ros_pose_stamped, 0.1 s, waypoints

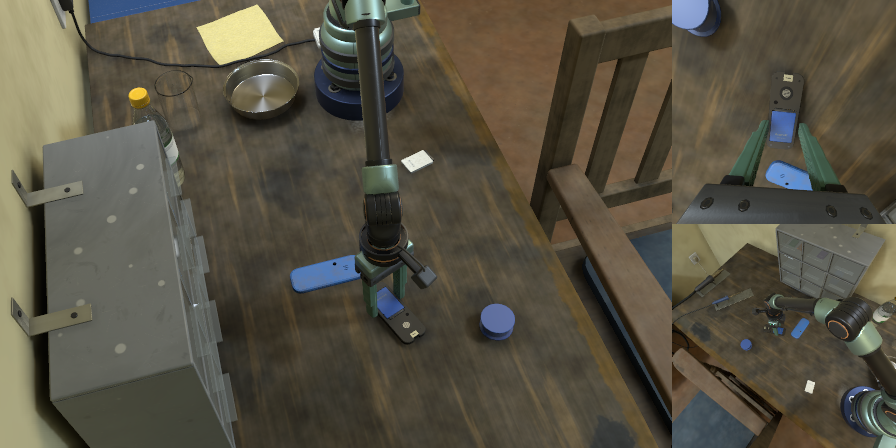R 498 -95 21, 0 0 -100, 38 -93 0, 43. Camera 1117 -263 1067, -60 10 -79, 25 97 -7
pose: {position: {x: 0.4978, y: -0.0947, z: 0.0211}, orientation: {x: 0.981, y: 0.192, z: 0.002, w: 0.001}}
gripper: {position: 0.0432}

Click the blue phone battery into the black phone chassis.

pose: {position: {x: 0.4977, y: -0.0947, z: 0.0214}, orientation: {x: 0.982, y: 0.191, z: 0.003, w: 0.002}}
gripper: {position: 0.0382}
